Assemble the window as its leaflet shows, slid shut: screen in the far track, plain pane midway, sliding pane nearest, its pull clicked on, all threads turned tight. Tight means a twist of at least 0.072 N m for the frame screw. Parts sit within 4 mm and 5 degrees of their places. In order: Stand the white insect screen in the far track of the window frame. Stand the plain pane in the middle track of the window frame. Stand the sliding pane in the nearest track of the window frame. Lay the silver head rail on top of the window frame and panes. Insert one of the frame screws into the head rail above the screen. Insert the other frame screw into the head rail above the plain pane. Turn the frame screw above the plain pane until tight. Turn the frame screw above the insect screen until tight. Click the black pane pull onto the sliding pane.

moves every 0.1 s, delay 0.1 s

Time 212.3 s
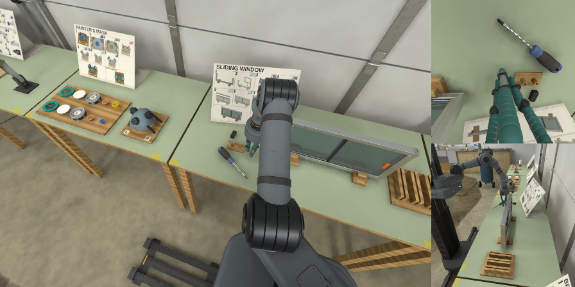C555 R544711383500600500410500457022e540591347

hold
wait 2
R499509501
R498517501
R499516500
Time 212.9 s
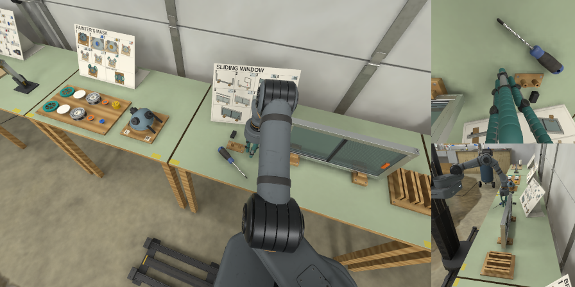C555 R544713384500600500410500457022e540592347

R500510500
R500505500
hold
hold
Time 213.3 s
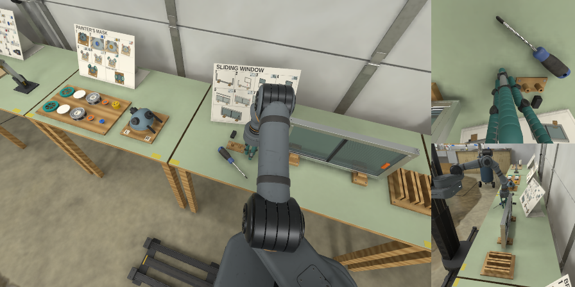C555 R543717384500600500410500457022e540596348

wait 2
R500501500
R500503500500500499500
R501503500
R500503500
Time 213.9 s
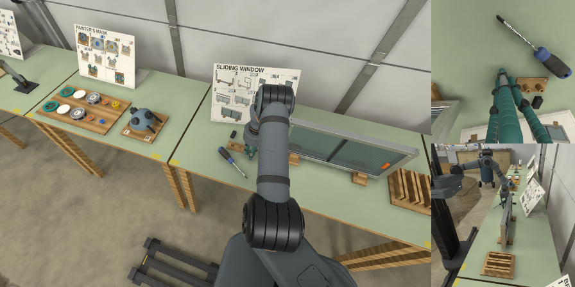C555 R544718384500600500410500457022e540597348

R500503500
R500500500
hold
hold
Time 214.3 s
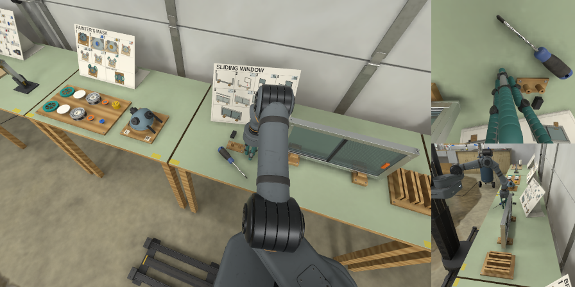C555 R544718383500600500410500457022e540597348

hold
hold
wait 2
R500501500500500501477
hold
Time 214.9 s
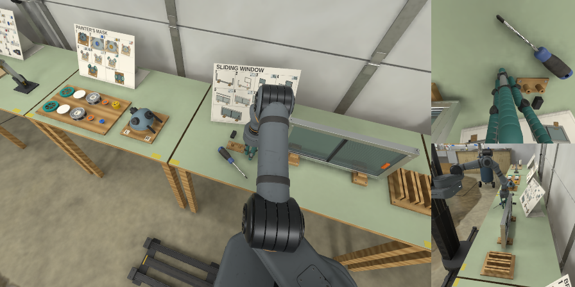C555 R544718384500600500410500457022e540597348

hold
hold
hold
hold
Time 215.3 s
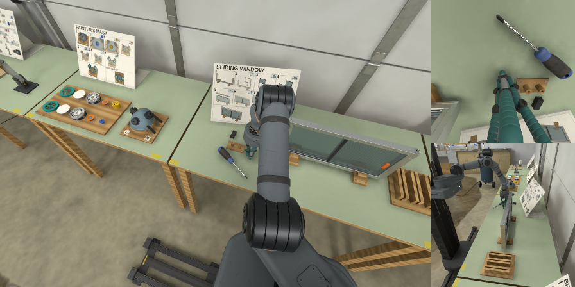C555 R544718384500600500410500457012e540597348

hold
hold
hold
hold
